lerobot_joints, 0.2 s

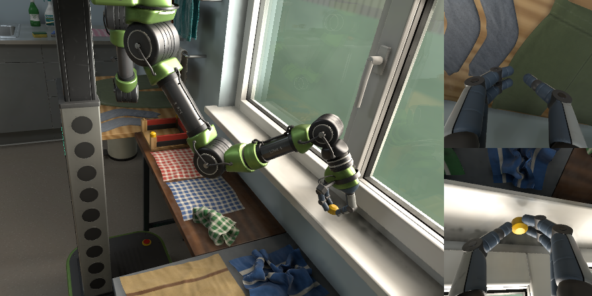R joints 50 31 96 -7 -90 -153, 476 -667 248, 17 9 -98, -27 96 4, 17, tips 0 -17 144, 12 15 145, -12 20 146. L joints 75 13 111 -16 -87 -160, 177 701 173, 0 0 -100, -17 98 0, 16, tips 0 17 146, 12 -15 146, -12 -15 146. Torso joints 629. Base. Camera -176 -1207 822, 41 78 -48, 91 -41 10
{"right_j1.pos": 49.7, "right_j2.pos": 31.4, "right_j3.pos": 96.5, "right_j4.pos": -7.1, "right_j5.pos": -89.5, "right_j6.pos": -153.5, "right_grip.pos": 13, "right_thumb_x.pos": 0.0, "right_thumb_y.pos": -16.9, "right_thumb_z.pos": 143.8, "right_index_x.pos": 11.5, "right_index_y.pos": 14.9, "right_index_z.pos": 144.8, "right_middle_x.pos": -11.5, "right_middle_y.pos": 19.5, "right_middle_z.pos": 146.3, "left_j1.pos": 75.2, "left_j2.pos": 13.2, "left_j3.pos": 111.2, "left_j4.pos": -15.6, "left_j5.pos": -87.4, "left_j6.pos": -159.8, "left_grip.pos": 13, "left_thumb_x.pos": 0.0, "left_thumb_y.pos": 17.5, "left_thumb_z.pos": 145.7, "left_index_x.pos": 11.5, "left_index_y.pos": -15.5, "left_index_z.pos": 146.5, "left_middle_x.pos": -11.5, "left_middle_y.pos": -15.5, "left_middle_z.pos": 146.5, "t1.pos": 629.0, "forward.pos": 0.0, "left.pos": 0.0, "turn_left.pos": 0.0}

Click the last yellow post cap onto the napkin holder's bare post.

{"right_j1.pos": 44.5, "right_j2.pos": 27.7, "right_j3.pos": 107.9, "right_j4.pos": -9.3, "right_j5.pos": -97.7, "right_j6.pos": -157.6, "right_grip.pos": 1, "right_thumb_x.pos": 0.0, "right_thumb_y.pos": 6.1, "right_thumb_z.pos": 132.8, "right_index_x.pos": 11.5, "right_index_y.pos": -1.1, "right_index_z.pos": 138.8, "right_middle_x.pos": -11.5, "right_middle_y.pos": -4.5, "right_middle_z.pos": 136.3, "left_j1.pos": 75.1, "left_j2.pos": 13.2, "left_j3.pos": 111.1, "left_j4.pos": -15.6, "left_j5.pos": -87.3, "left_j6.pos": -159.8, "left_grip.pos": 12, "left_thumb_x.pos": 0.0, "left_thumb_y.pos": 17.0, "left_thumb_z.pos": 145.0, "left_index_x.pos": 11.5, "left_index_y.pos": -15.6, "left_index_z.pos": 146.5, "left_middle_x.pos": -11.5, "left_middle_y.pos": -15.6, "left_middle_z.pos": 146.5, "t1.pos": 628.9, "forward.pos": 0.1, "left.pos": 0.1, "turn_left.pos": 0.0}
